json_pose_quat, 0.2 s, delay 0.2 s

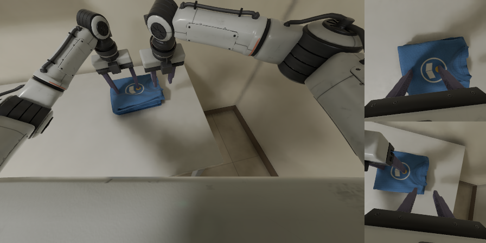R 557 83 916, 34 16 -93, 37 -93 -3, 53. L 582 260 857, 9 3 -100, 36 -93 0, 85. Base. Head 0 58. Camera 139 0 1266, 53 0 -85, 0 -100 0
{"right": {"position": [0.557, 0.083, 0.916], "rotation": [0.051, -0.965, -0.179, -0.184], "gripper": 0.053}, "left": {"position": [0.582, 0.260, 0.857], "rotation": [0.007, -0.981, -0.186, -0.048], "gripper": 0.085}, "base": [0.000, 0.000, 0.000], "head": [0.000, 1.011]}

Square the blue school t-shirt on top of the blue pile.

{"left": {"position": [0.579, 0.264, 0.842], "rotation": [0.007, -0.982, -0.185, -0.035]}, "base": [0.000, 0.000, -0.001]}
